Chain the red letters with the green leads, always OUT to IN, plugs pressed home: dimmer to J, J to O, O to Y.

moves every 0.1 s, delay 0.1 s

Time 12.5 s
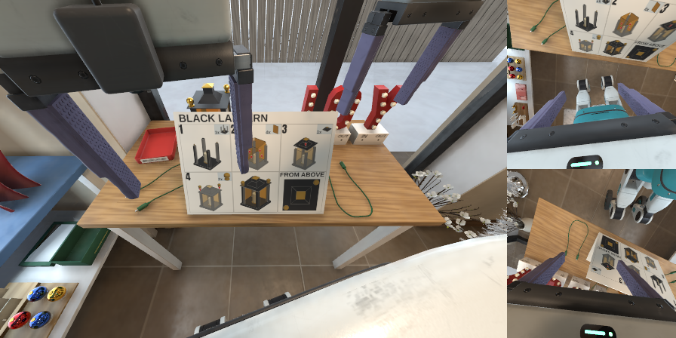C548 R556545330500600500404500471128e606488275 L477548287500600500596500529128e408504270 E483548

hold
B499500497
B496500490
B491500480
B486500470
B482501460
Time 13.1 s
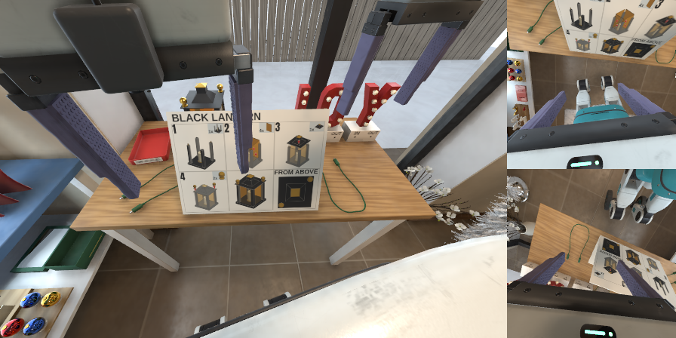C548 R556545330500600500404500471128e606488275 L477548287500600500596500529128e408504270 E483548

R501500499 L501500500 B478501451
R501500499 B475501443
B472502437
B470502431
R500499499 B468502427
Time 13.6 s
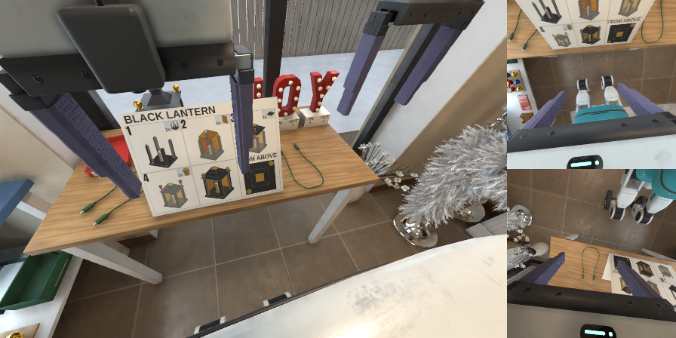C548 R556545330500600500404500471128e604488280 L477548287500600500596500529128e406504269 E483548

B466502423
B465503421
B465503420
B465503421
L500500500 B466502423
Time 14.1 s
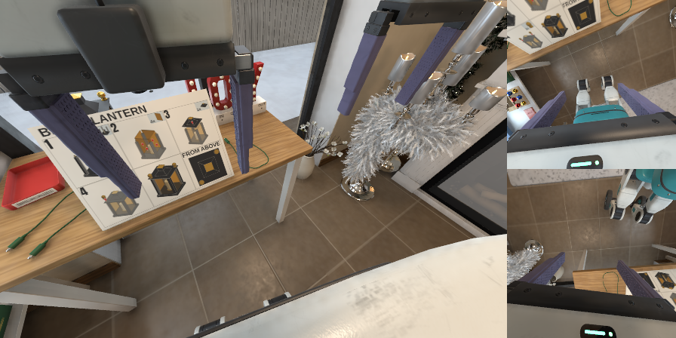C548 R556545330500600500404500471128e607488275 L477548287500600500596500529128e408504270 E483548

R500500500 B468502426
B470502431
B472502437
B475501443
B478501450
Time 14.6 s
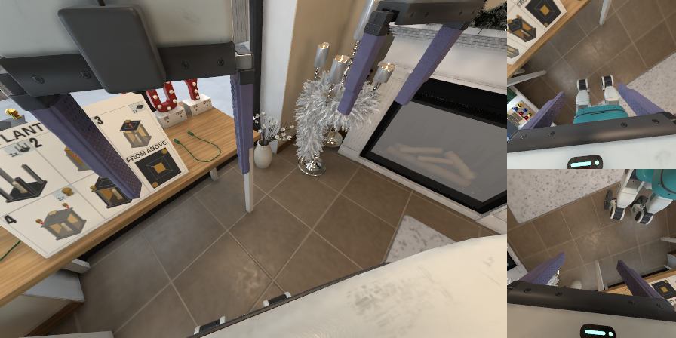C548 R556545330500600500404500471128e605488278 L477548287500600500596500529128e406504270 E483548

B482501459
R499500501 L499500500 B487501469
R498500501 B491500479
B495500489
L499500500 B501500498
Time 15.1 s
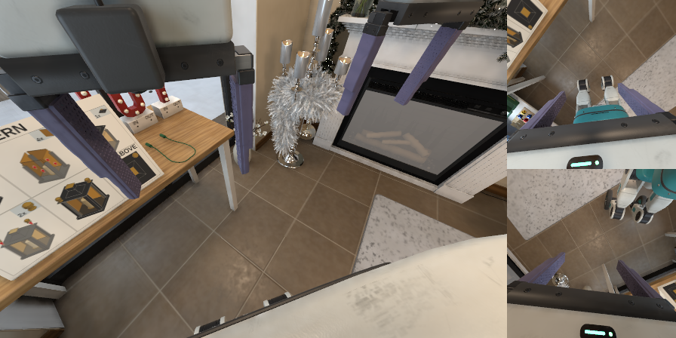C548 R556545330500600500404500471128e606488275 L477548287500600500596500529128e408504270 E483548

B509500504
B518500509
L500501502 B527500513
B536500517
B545501521
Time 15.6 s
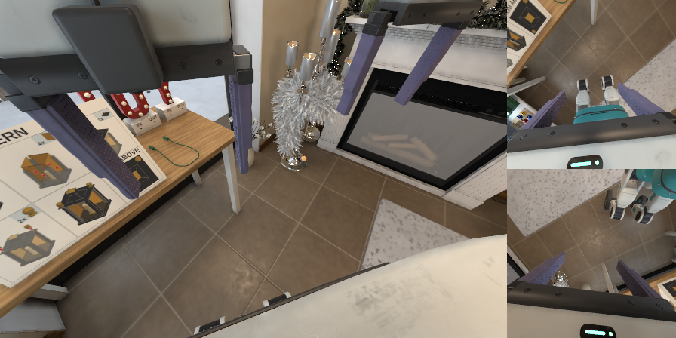C548 R556545330500600500404500471128e606488276 L477548287500600500596500529128e407504271 E483548

R499501502 B552501524
B557501527
R499500501 B562502529
B565502531
B568502532
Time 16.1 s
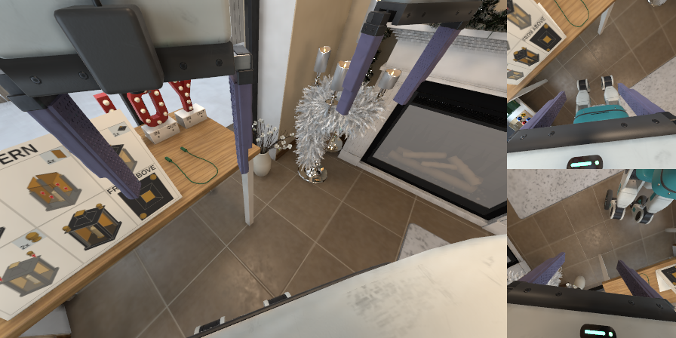C548 R556545331500600500404500471128e606488276 L477548287500600500596500529128e407504270 E483548

B569502532
B568502532
B566502531
B563502530
B558502528
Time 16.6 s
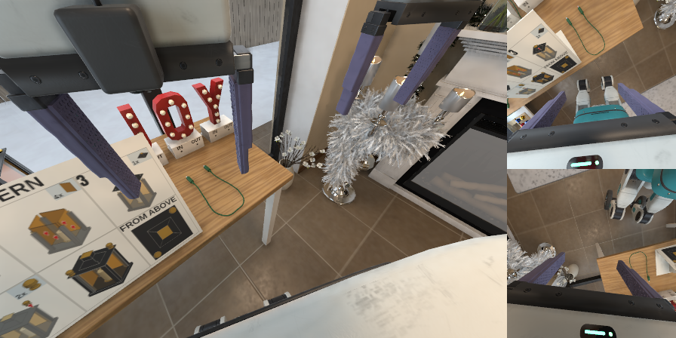C548 R556545331500600500404500471128e606488275 L477548287500600500596500529128e408504270 E483548

B552501525
B546501522
B539501518
R501500499 B530500514
B521500510
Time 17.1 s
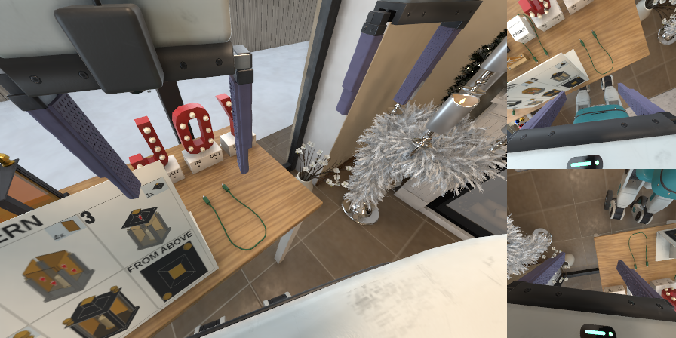C548 R556545330500600500404500471128e606488275 L477548287500600500596500529128e408504270 E483548

R501499498 B511500506
hold
hold
hold
hold
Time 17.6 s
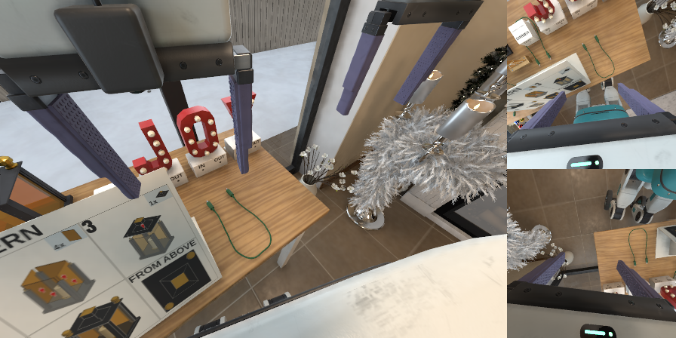C548 R556545330500600500404500471128e606488276 L477548287500600500596500529128e407504271 E483548

hold
hold
hold
R495502498500504509460 L492501505499497496460e488501493
R488504495500509520460 L483502512498494492460e473504485
R481504492498512529460 L469503521499489487460e457515478
